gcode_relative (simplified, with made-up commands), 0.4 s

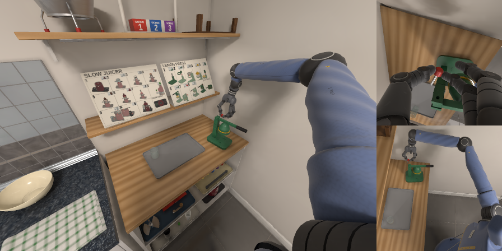R 922 -579 1057, 8 17 -98, -85 -51 -16, 28, tips 0 -20 176, 15 46 178, -15 16 178. Base. Camera 142 -35 1590, 78 -24 -58, -30 -96 0

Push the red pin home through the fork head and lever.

G91 G1 X-8.9 Y2.0 Z23.3 A-1.7 B-3.7 C17.1 S14.0
